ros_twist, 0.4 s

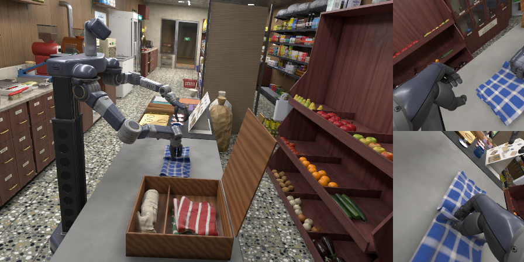R 507 7 16, 0 0 -100, 0 100 0, 0, tips 15 35 125, 22 50 126, 4 50 126, -13 47 122, -27 49 109. L 535 247 193, 11 -24 -96, -96 24 -17, 30, tips 15 -25 124, 21 -69 125, 4 -69 125, -12 -70 122, -27 -72 109. Base. Camera 590 -1517 745, 3 94 -33, 100 0 8

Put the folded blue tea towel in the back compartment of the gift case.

right_twist: {linear: {x: 0.001, y: 0.000, z: 0.027}, angular: {x: 0.00, y: 0.00, z: 0.00}}
right_gripper: {position: 0.000}
right_thumb: {thumb_x: 0.000, thumb_y: 0.000, thumb_z: 0.000}
right_index: {index_x: 0.000, index_y: 0.000, index_z: 0.000}
right_middle: {middle_x: 0.000, middle_y: 0.000, middle_z: 0.000}
right_ring: {ring_x: 0.000, ring_y: 0.000, ring_z: 0.000}
right_little: {little_x: 0.000, little_y: 0.000, little_z: 0.000}
left_twist: {linear: {x: 0.000, y: 0.000, z: 0.000}, angular: {x: 0.00, y: 0.00, z: 0.00}}
left_gripper: {position: 0.030}
left_thumb: {thumb_x: 0.000, thumb_y: 0.000, thumb_z: 0.000}
left_index: {index_x: 0.000, index_y: 0.000, index_z: 0.000}
left_middle: {middle_x: 0.000, middle_y: 0.000, middle_z: 0.000}
left_ring: {ring_x: 0.000, ring_y: 0.000, ring_z: 0.000}
left_little: {little_x: 0.000, little_y: 0.000, little_z: 0.000}
cmd_vel: {linear: {x: 0.000, y: 0.000}, angular: {z: 0.000}}
